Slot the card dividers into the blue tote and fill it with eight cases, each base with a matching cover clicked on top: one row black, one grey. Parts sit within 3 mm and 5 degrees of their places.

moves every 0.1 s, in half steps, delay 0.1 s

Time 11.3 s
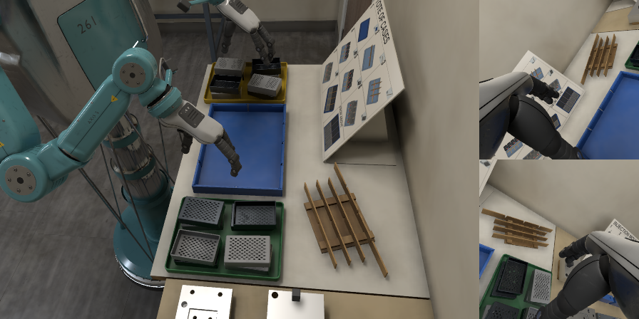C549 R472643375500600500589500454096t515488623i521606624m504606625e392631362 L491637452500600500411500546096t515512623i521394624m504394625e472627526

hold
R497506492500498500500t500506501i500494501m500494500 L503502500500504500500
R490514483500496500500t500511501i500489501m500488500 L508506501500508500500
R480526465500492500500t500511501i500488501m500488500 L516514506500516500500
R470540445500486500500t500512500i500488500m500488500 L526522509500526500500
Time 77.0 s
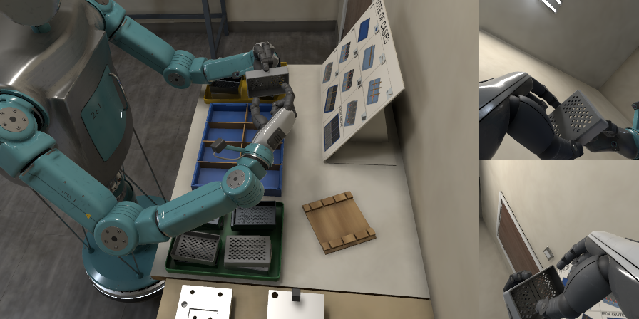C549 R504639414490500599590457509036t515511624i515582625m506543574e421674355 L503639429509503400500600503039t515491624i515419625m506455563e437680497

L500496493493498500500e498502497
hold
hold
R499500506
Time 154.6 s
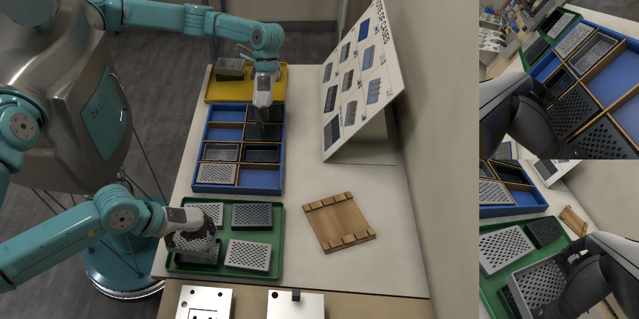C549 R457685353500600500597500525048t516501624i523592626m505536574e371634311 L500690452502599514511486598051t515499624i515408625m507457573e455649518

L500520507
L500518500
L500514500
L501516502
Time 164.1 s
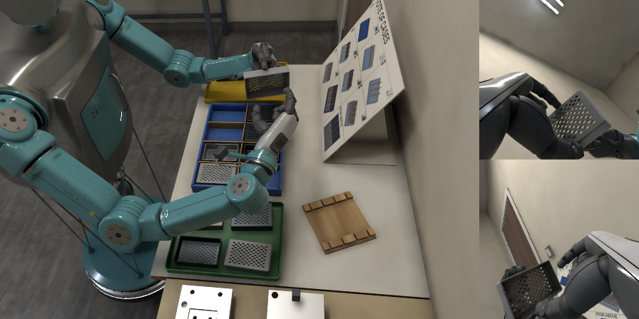C549 R504642408486509599586451517041t515508624i515586625m506543574e424672357 L501640430510506401500600507041t515493625i515417626m507456564e437681504

R490528475473484483500 L477522499533504501500
R488530477472484481500 L478524496534504500500e511484556
R488530477472484481500 L478526496536506499500e514478554
R490530475470484482500 L478526496537506500500
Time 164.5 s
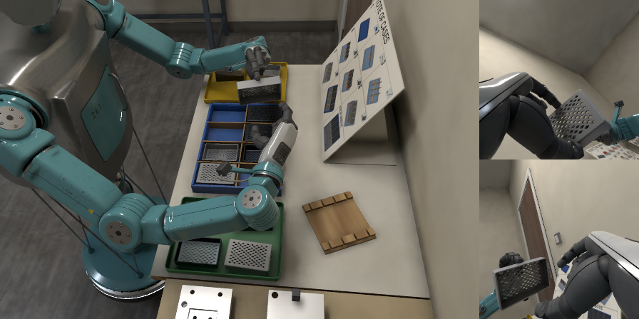C549 R502649403478531592576446536042t515508624i515586625m506543574e428665354 L496646430507530405501595531041t515493625i515417626m507456564e439678516

R488530477470484482500 L477524495536504502500t502489500i500511499m500499499
R485530479470484482500 L477526495534504500500
R485530479472484481500 L477526495534504500500
R485530479472484481500 L478526494534504500500
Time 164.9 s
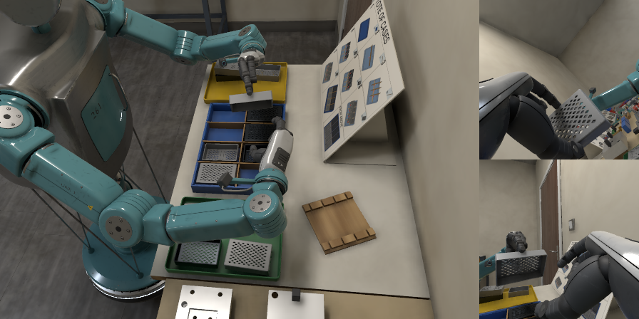C549 R499656397473553580562446556042t515508624i515586625m506543574e430658352 L491652429504554416502584554042t516493625i515417625m507455563e442673523

R485532479470484482500 L478526494536504502500
R486532481470484482500 L477526495537506500500
R488532479470484482500 L475526493536506499500t499488499
R489530478472484481500 L477526492534504500500
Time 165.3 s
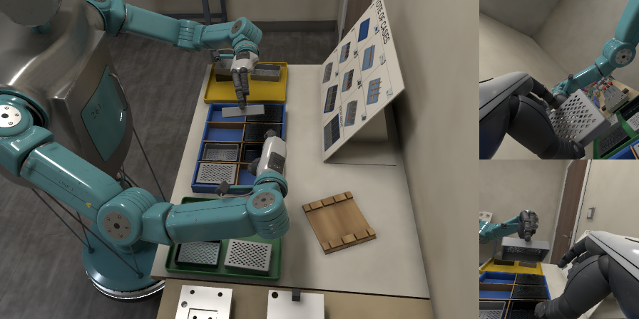C549 R496664392473572564548452574042t515508624i515586625m506543574e431655351 L486659428501575434504566575042t516493625i515417625m507455563e446665527

R489530478472484481500 L477528492534504500500
R491532477472484481500 L477528492536504502500e522460496
R491534477470484482500 L477530492536504502500
R491536477470484482500 L477534492536504499500
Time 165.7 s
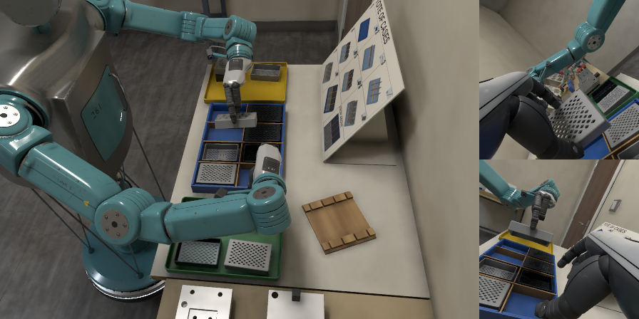C549 R494672387479587544532464588042t515508624i515586625m506543574e431653349 L481666427499589455506545589042t515493624i515417625m507455563e450658526

R489538478472484481500e490498483 L476538490536504499500
R488542479473484483500 L476538490536504502500
R486544478473486483500 L477540492536504502500
R488544479472486481500 L477542492536504502500
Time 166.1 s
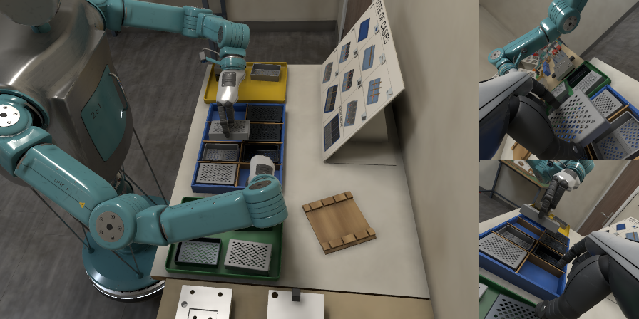C549 R492681381487597522517480597042t515508624i515586625m506543574e428654345 L476674426498598481508520598042t515493624i515417625m507455563e454652520

R487544482473486483500 L480542492532504499500
R488542484477486485500 L483544493526504499500
R492534489483490490500 L488538497517502500500
R495524494491496494500 L493528497510500500500
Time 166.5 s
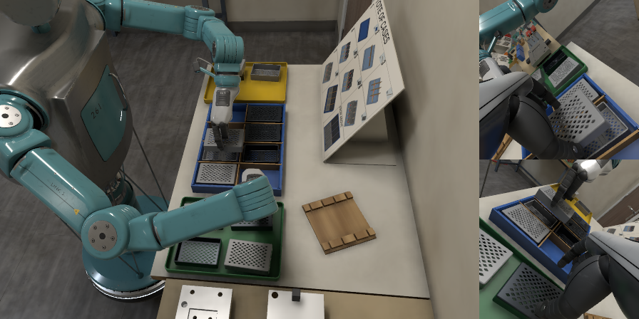C549 R490690376498600503506497600042t515508624i515586625m506543574e424657342 L472684426498600502511498599042t515493624i515417625m507455563e455651513

R498510497496498498500 L497516500
hold
R500500500 L500500500
hold
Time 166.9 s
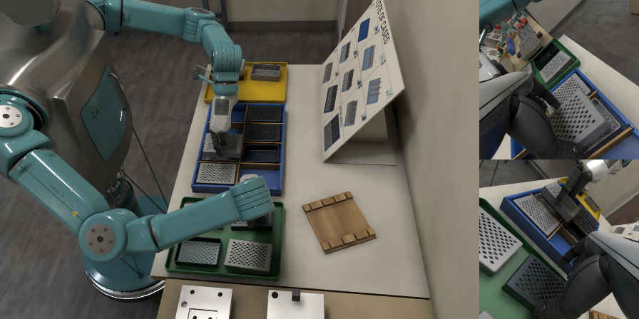C549 R489692376500600500504500600042t515508624i515586625m506543574e424657342 L471687426498600505511495599042t515493624i515417625m507455563e455651513

Rt500497500i500503500 L500500500
Rt500495500i500505500 L497506500501502502500
Rt500495500i500505500 L493510500505502504500
R500504500 L490512500508500504500
R500510500 L490512500505500504500
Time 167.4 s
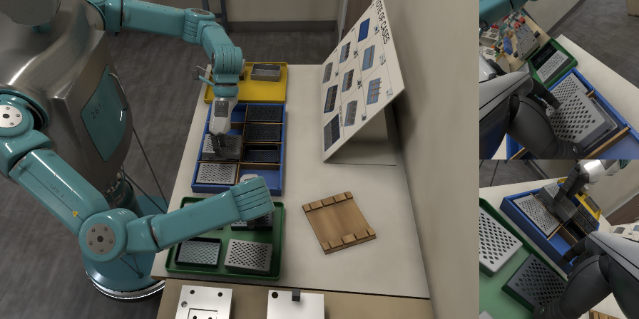C549 R489692376500600500504500600049t515503625i515591626m506543574e424657342 L470688426496600508512492599042t515493624i515417625m507455563e455652511

R499518498 L494512499
R499522498 L497510500
R499516496 L500506500
R500508493 L500504500502500499500
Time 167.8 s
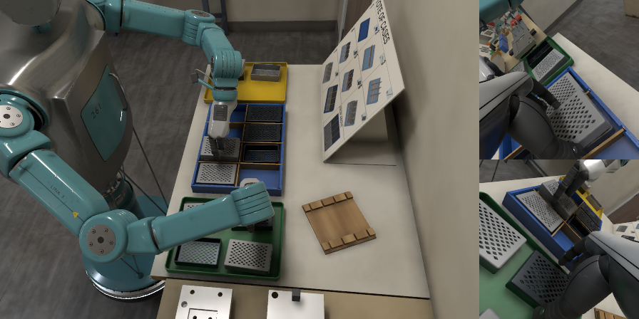C549 R489696375500600500504500600050t515503625i515591626m506543574e423659342 L469691426495599509512492599042t515493624i515417625m507455563e455653511

R501504492 L500504503
R500504493 L498502504500500500500
R500506493 L496500505
R498508494
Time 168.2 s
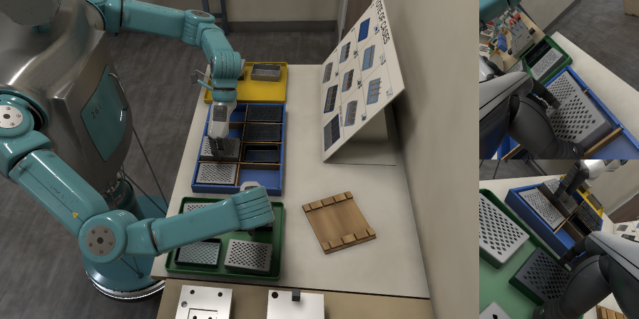C549 R489697374500600500504500600051t515503625i515593625m506543574e423659342 L469691426495599509512491599042t515493624i515417625m507455563e455653512

R499510496i500498500 L498502504495500496500
R500510497 L498506504489500495500
R499510498i500496501 L499508506487500495500
Ri500495501 L499508506488500494500
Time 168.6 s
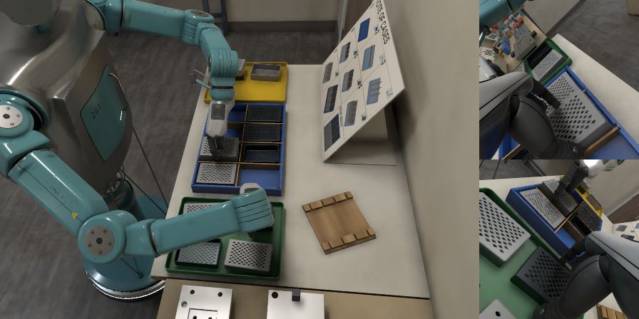C549 R489697373500600501504499600051t515503625i515594625m506543574e423659342 L468692427498600503512497599043t515493624i515417625m507455563e453655516

Ri500494501 L500506503492500496500t499488500i502512499
Ri501494501
Ri501493501 L503500498
R500510497 L504500495
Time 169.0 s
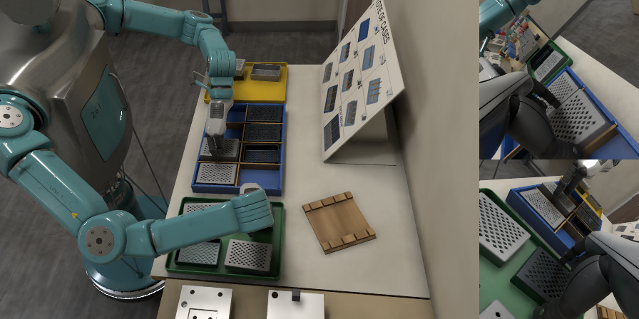C549 R489697373500600502504498600051t515503625i515594625m506543574e423659342 L468693427500600500512500599043t514494624i516417625m507455563e452657518

hold
Ri501492500
Lt502488500
hold
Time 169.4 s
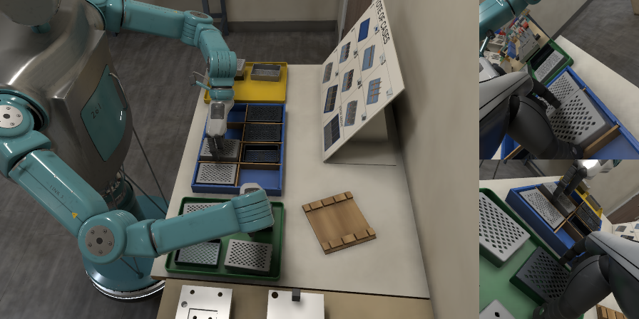C549 R489698373500600501504499600049t515503625i515589625m506543574e423659342 L469693427500600500512500599043t514494624i516417625m507455563e452657517

Ri500497501
Ri499503500
Ri499498500 Lt501489500i500510499
Rt500504500 Lt500495500i500504500
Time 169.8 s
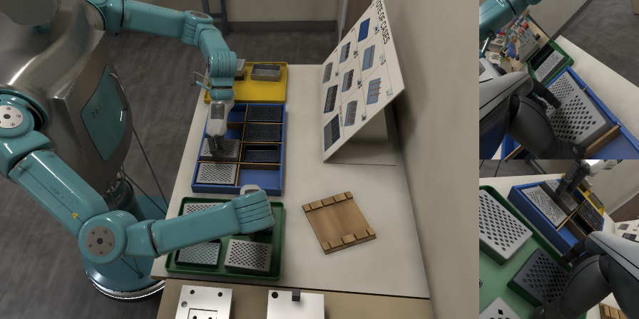C549 R489698373500600500504500600048t515503625i515588626m506543574e423659342 L469693427500600500512500599043t515494624i516417625m507455563e453657517

Ri500496500 Lt500501500i500499500
Rt500504500i500495500
Rt500501500i500499500 Lt500502500i500499500
Rt500504500i500495500m500500499 Lt500502500i500498500
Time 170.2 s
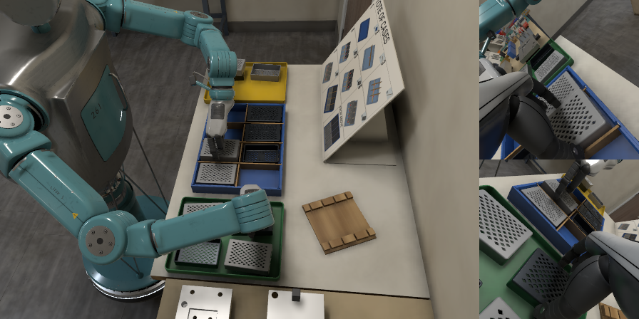C549 R489698373500600500504500600044t515505624i515584625m506543574e423659342 L469693427500600500512500599046t514496624i516415625m507455563e452657517

Rt500509500i501492500m500500497 Lt500504500i500496500
Rt500511500i501490499 Lt500505500i500493500m500501505
Rm500500497 Lt501502500m500502507
Rt501511500i501489499m500500497 Lm500501508
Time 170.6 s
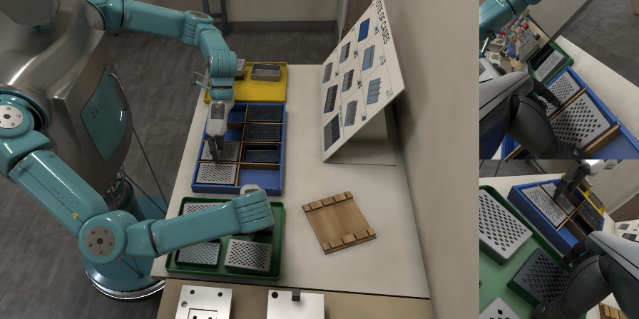C549 R489698373500600500504500600042t515506624i515583625m506544571e423659342 L469693427500600500512500599052t515500624i516409625m507456567e452657517

Rt501512500m500500497 Lm500500506
Rm500500497 Lt500499500m500500505
hold
R500498500t501511500m500500497 L501492502
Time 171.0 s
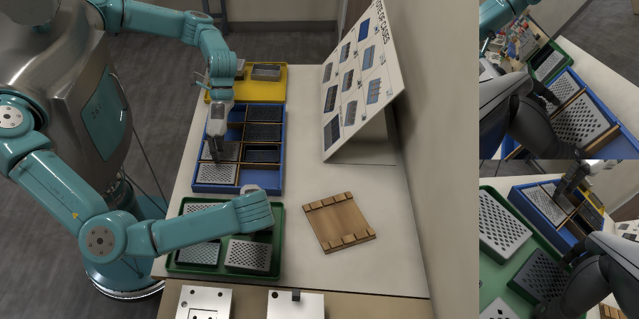C549 R489698373500600500504500600042t515506625i515582625m506544568e423659342 L469693427500600500512500599051t515499624i516408625m507457574e452657517

R500496500 L501480504502502499500
R500488500 L504480519510500497500
R500476500m500500497 L506488540520498498500
R500458500 L507496547523500498500
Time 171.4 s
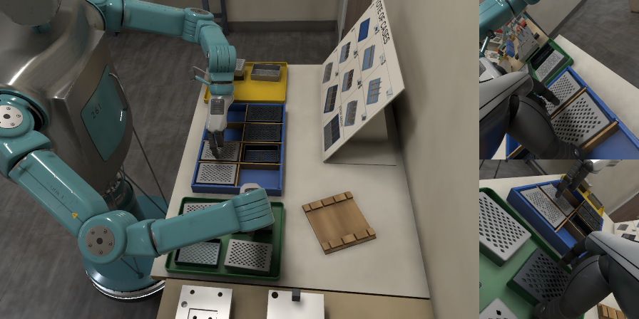C549 R489696373500600500504500600042t515506625i515582625m506544565e423658342 L469689431501600507512493599051t515499624i516408625m507457574e454653518

R500442500 L505506541520500498500
R500444500m500501499 L503514525513500498500e503488508
R500458500 L500522510
R500478500 L501520502
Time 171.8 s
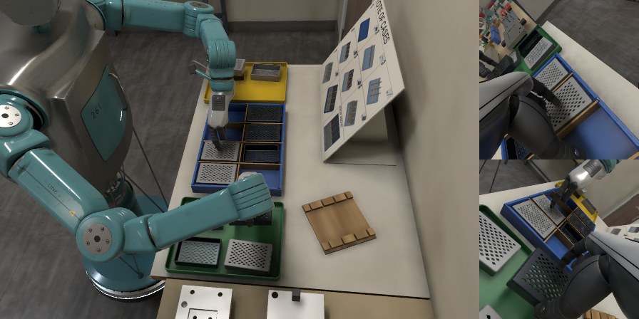C549 R489685373500600500504500600042t515506625i515582625m506544563e424654341 L470692438502598517511483598051t515499624i516408625m507457574e454651520

R500490500 L500516500
L501514502i499499500
hold
hold
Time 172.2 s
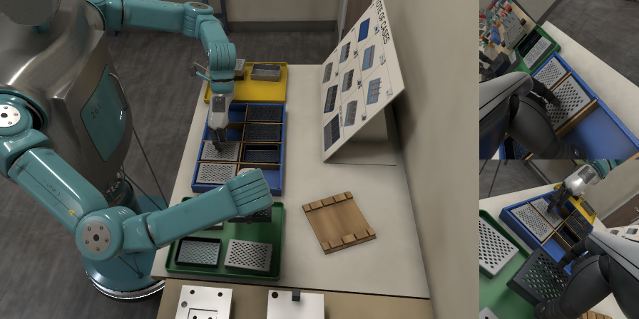C549 R489683373500600500504500600042t515506625i515582625m506545563e425654341 L470692437502599515512485598051t515499624i515409625m507457574e454652520

Li499498500
Li499497500
R504502509 L501502502
R506500523500502500500 L501488502
R510500545 L501476502
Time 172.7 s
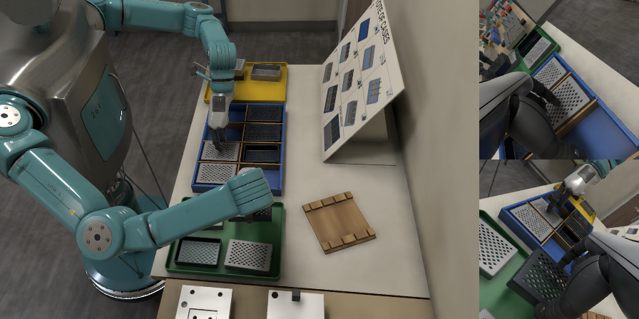C549 R489684375500600500505500600042t515506625i515582625m506545563e425654342 L470691438502599516512483598052t515499624i515407625m507457574e454651520

R513498567498502501500 L500472503i501500500
R517498582497504502500 L500468517500496500500i501501500
R519500588 L503460535498492501500
R520498589498504501500e526496543 L503462559497488500500
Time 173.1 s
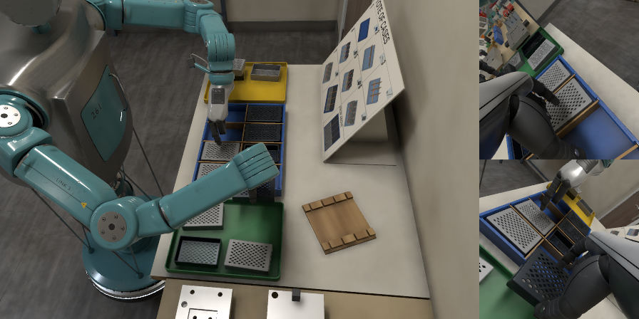C549 R493684391498600498507502600042t515506625i515582625m506545563e430655350 L470684441502599516509484598052t515499624i515407625m507457574e454648524

R517498589498504501500e528492546 L505472583496482498500
R517500589498504501500e527494552 L506486597494480499500
R518502590497504500500e528494556 L505498600493480500500
R517510586 L505502600496480501500
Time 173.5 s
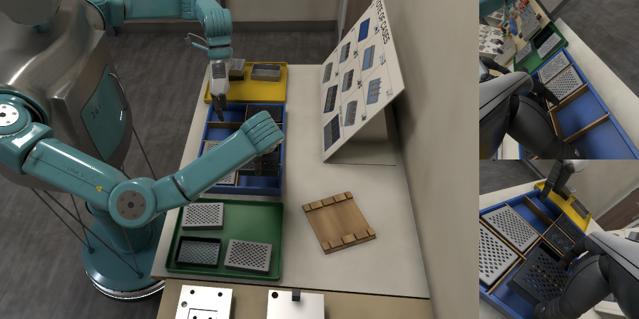C549 R496684411497600496510504599042t515506625i515582625m506545563e437653361 L471680461501599512495488599051t515499624i515408625m507457574e447647543

R516514580498502501500 L505502603496478501500
R512514561 L506502601494478499500
R508512539500502500500 L504504601494480499500
R504508519 L505504600494480499500
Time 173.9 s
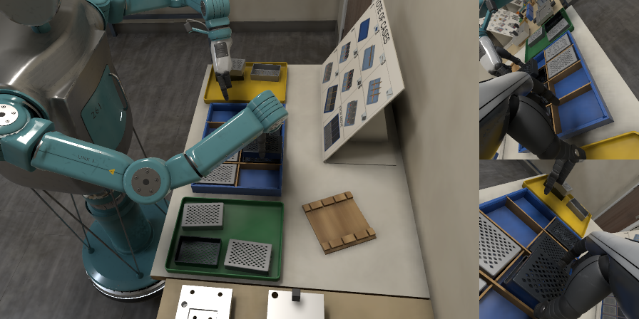C549 R499686424496600496511505599042t515506625i515582625m506545563e440652371 L472681483500600508479492597051t515499624i515408625m507457574e432644562

L505504600494480499500
L505502603494480499500
L505502603494478499500
L506502597496480501500
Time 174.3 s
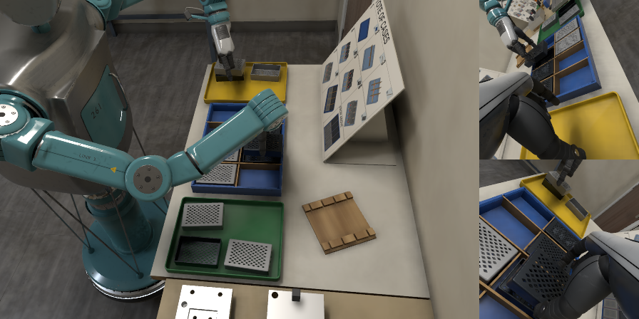C549 R499687425496600496511505599042t515506625i515582625m506545563e440652372 L473681504500600503464497593051t515499624i515408625m507457574e414638574

L505504590496482501500
L505502573497484500500
L503502552497488500500
L501502526
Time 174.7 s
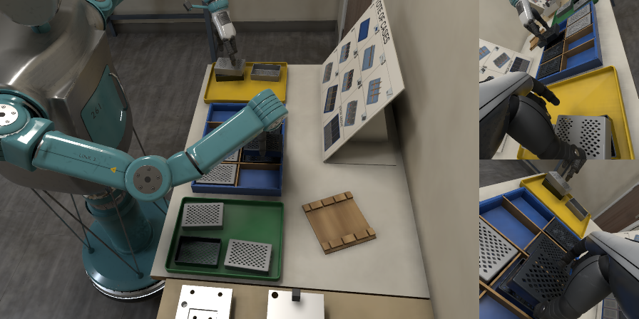C549 R499687425497600496511504599042t515506625i515582625m506545563e440652371 L474682520500600500453500588051t515499624i515408625m507457574e404631579

L500502510
hold
hold
hold
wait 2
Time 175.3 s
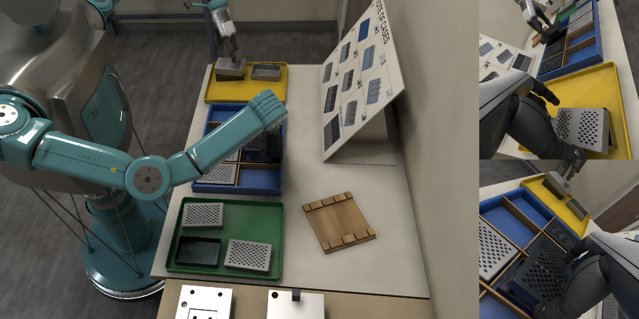C549 R499687425496600496511505599042t515506625i515582625m506545563e440652371 L474682521500600500453500588051t515499624i515408625m507457574e403630579

L500500497
hold
hold
R498506501497500502500 L500500500500504500500t500499500i500501500
R495512504494500502500 L500500500500510500500t500497500i500503500
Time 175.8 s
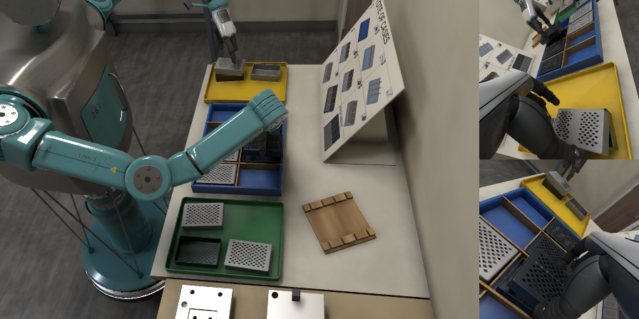C549 R499687425496600496511505599042t515506625i515582625m506545563e440652372 L474682521500600500453500588051t515499624i515408625m507457574e403631579

R494516505492500503500 L502500499500520500500t500492501i500507501m500500498
R494516505495500504500 L502500499500530500500t500498500i500502500m499500500
R497514502497500502500 L500500497500534500500m500500501
R498510501 L500500497500534500500
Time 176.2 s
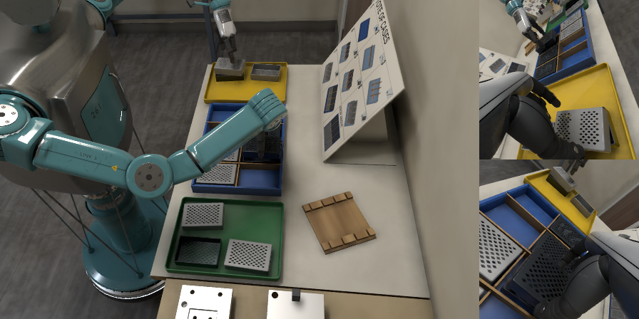C549 R498690425494599491511509599042t515506625i515582625m506545563e440653373 L474682521500600500469500595045t515494625i515412626m506457573e407634577

R500508500 L500500497500536500500e531510488
R499506498 L502500499500536500500t500501500
L502504499500536500500
R498500497 L500510497500536500500
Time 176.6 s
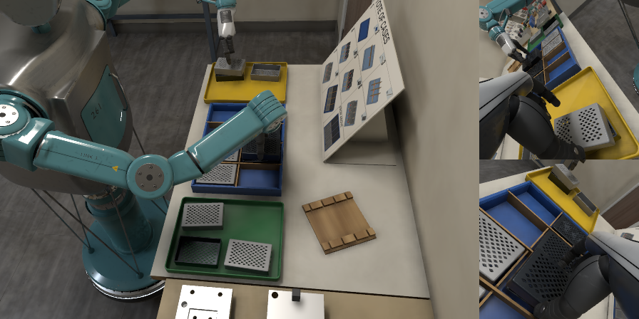C549 R498692425494599491511510599043t515506625i515583625m506545563e440654373 L474682520500600500495500600047t515496624i515411625m507457575e414636575

R498500497 L500514497500534500500
R495500496 L502516499501532502500
R495502496505498496500 L502514499503524500500
R496506495510498493500 L500508500502514499500
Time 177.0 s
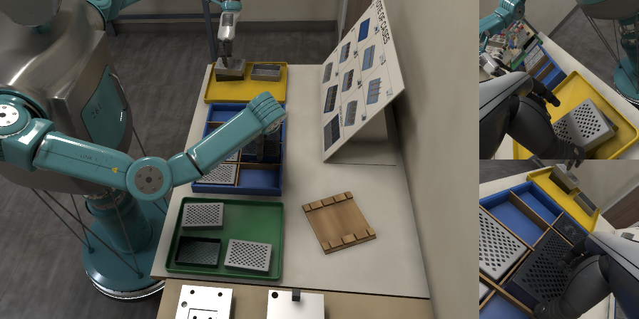C549 R497692425494599491511510599043t515506625i515583625m506545563e439655371 L474685520500600500520500598048t515496624i515411625m507457575e419640571

R496508495511500492500
R496506495511500492500 L499502498
R496504498508500494500
R500502500
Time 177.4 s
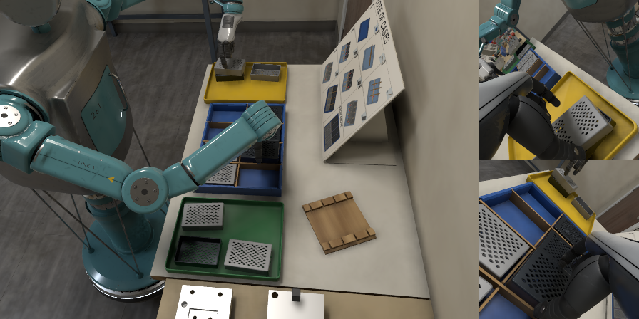C549 R496693424500600499511501599043t516506625i515583625m506545563e436659367 L474686520500600500524500597048t515496624i515411625m507457575e420640571

R501502502500502500500
R503500500
hold
hold
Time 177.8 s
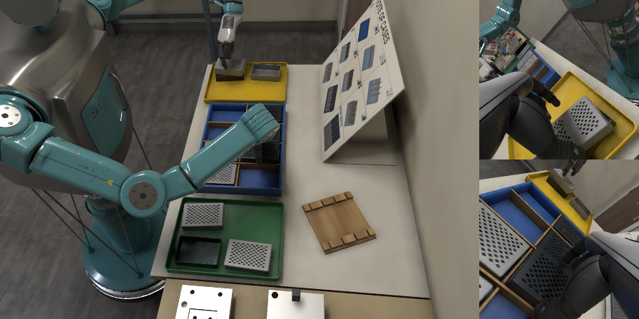C549 R497693424501600499512500599043t516506625i515583625m506545563e436659367 L474686520500600500524500597048t515496624i515411625m507457575e420640571

hold
hold
Le501520494
Le501534492
Le500536490
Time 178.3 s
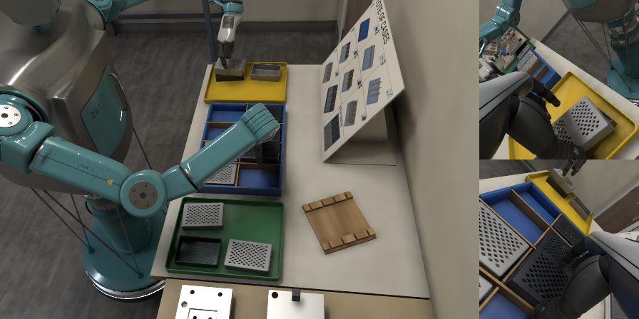C549 R497693424501600499512500599043t516506625i515583625m506545563e436659367 L474686520500600500524500597048t515496624i515411625m507457575e420644570

Le502536489
Le502538486
L500500500e504542482
Le505542479
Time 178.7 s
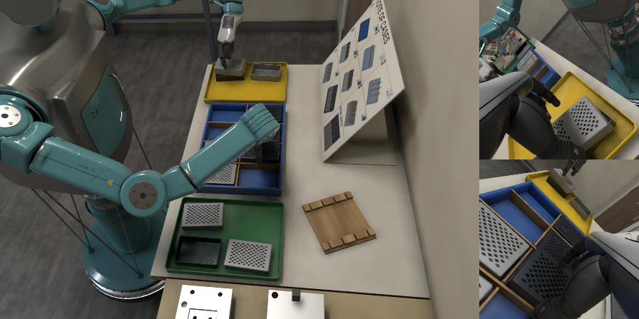C549 R497693424501600499511500599043t516506625i515583625m506545563e436659367 L474686520500600500524500597048t515496624i515411625m507457575e420652567

Le507544475
hold
Le503514490
hold
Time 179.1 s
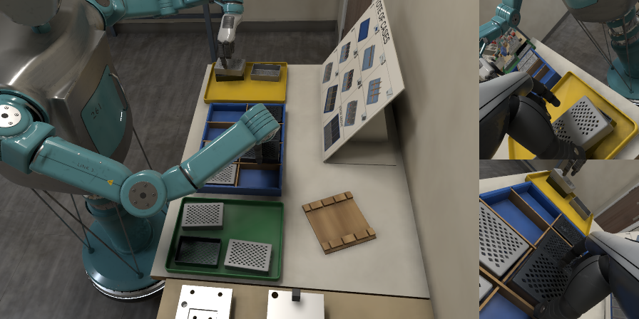C549 R497693424501600499512500599043t516506625i515583625m506545563e436659367 L474686520500600500524500597048t515496624i515411625m507457575e420658564

hold
hold
Rt500507500i500493500 L500506500
Rt500501500i500499500 L500512500
Rt500499500i500501500 L501522502
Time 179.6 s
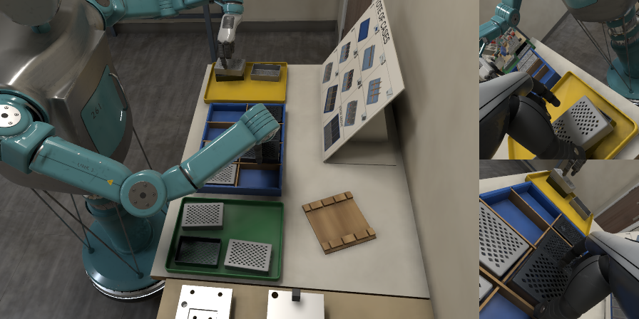C549 R497693424501600499512500599043t515506625i515583625m506545563e436659367 L474687520500600500524500597048t515496624i515411625m507457575e420659564

Rt500498500i500501500 L501526502
Rt500498500i500502500 L500524500
R500498500t500498500i500502500 L500516500
R499488498t500495500i500508500m500499503
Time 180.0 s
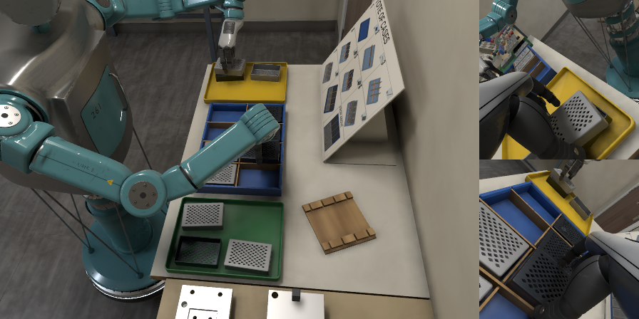C549 R497693424501600499511500599047t515503625i515585625m506545563e436659367 L474692520500600500524500597048t515496624i515411625m507457575e419661563

R500478493496500501500t500496500i500507500m500499507 L500502500
R497480475487500502500t500499500i500505500m500498507
R494488457480500502500i500501500m500500506
R493498453478500504500m500500505
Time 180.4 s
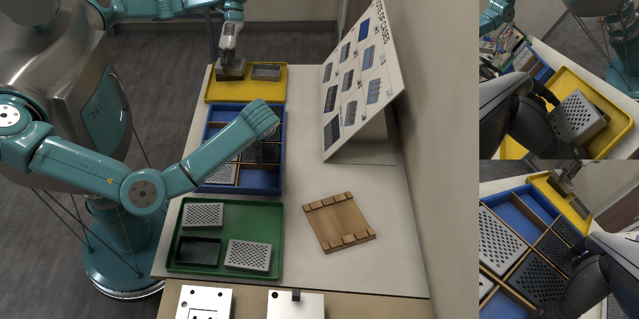C549 R496690420500600493511507599053t515500625i515592625m506543569e437656365 L474692520500600500524500597048t515496624i515411625m507457575e419661563

R495506462482500503500
R496514478490500503500
R499520491
R502520499
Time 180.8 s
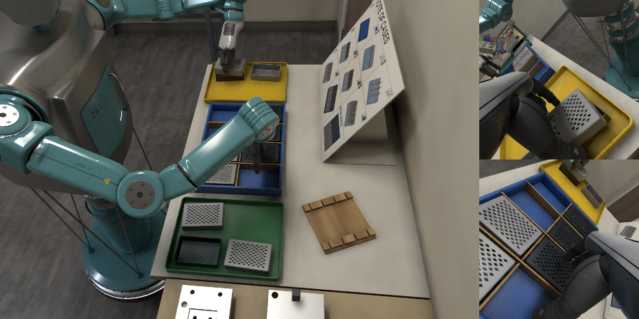C549 R495692413498598482511518598052t515501625i515592625m506543573e437655364 L474692520500600500524500597048t515496624i515411625m507457575e419661563

R500514500m500500501
R500514500
hold
hold
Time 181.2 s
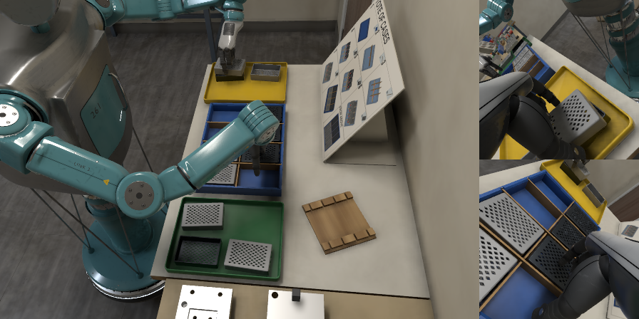C549 R495692413499599484511516598051t515501625i515591625m506543574e436656364 L474692520500600500524500597048t515496624i515411625m507457575e419661563

R500498497i500502500 Lt500495500i500505500
R500484497
R500476500498502501500 Li500505500
R501474502504502502500 Lt500496500i500505500
